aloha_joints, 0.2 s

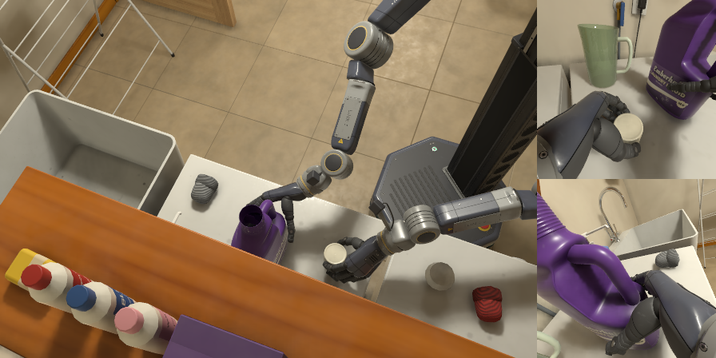R joints -17 53 -67 31 -29 -39 168, 708 110 89, 62 62 -48, 71 -71 0, 96, tips 15 -17 121, 21 107 124, 4 107 125, -12 105 121, -28 102 104. L joints 75 25 -90 82 11 -28 71, 574 220 32, 43 -51 -74, -80 -59 -5, 54, tips 15 -12 124, 21 -80 125, 4 -81 126, -12 -77 122, -28 -78 109. Torso joints 693. Camera 733 517 1214, -6 -43 -90, -92 37 -11
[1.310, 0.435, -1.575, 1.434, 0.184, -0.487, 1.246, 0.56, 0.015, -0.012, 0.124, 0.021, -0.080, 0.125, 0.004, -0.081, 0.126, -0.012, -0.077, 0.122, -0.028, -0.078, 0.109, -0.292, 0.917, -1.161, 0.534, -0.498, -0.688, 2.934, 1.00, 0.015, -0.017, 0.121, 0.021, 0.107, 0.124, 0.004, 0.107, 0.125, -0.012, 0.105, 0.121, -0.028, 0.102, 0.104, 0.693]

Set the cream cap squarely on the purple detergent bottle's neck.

[1.309, 0.436, -1.575, 1.434, 0.184, -0.487, 1.246, 0.38, 0.017, -0.046, 0.116, 0.021, -0.063, 0.122, 0.004, -0.072, 0.124, -0.012, -0.076, 0.122, -0.028, -0.077, 0.109, -0.291, 0.917, -1.161, 0.535, -0.498, -0.688, 2.934, 1.00, 0.015, -0.012, 0.123, 0.021, 0.102, 0.125, 0.004, 0.102, 0.126, -0.012, 0.100, 0.122, -0.028, 0.102, 0.104, 0.693]
